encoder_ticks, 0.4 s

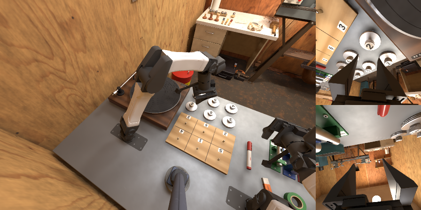R joints 0 -39 155 0 86 -3, 359 -292 927, 89 6 -45, -7 100 -1, 75. L joints 32 27 80 59 82 -25, 404 76 896, 12 -24 -96, 86 51 -2, 53. Camera -96 36 1456, 52 29 -81, 49 -87 0
2044,1608,3812,2051,3027,2019,75,2417,2357,2962,2720,2981,1758,53

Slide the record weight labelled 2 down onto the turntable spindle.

2044,1608,3812,2051,3027,2019,75,2420,2357,3072,2625,2999,1760,50
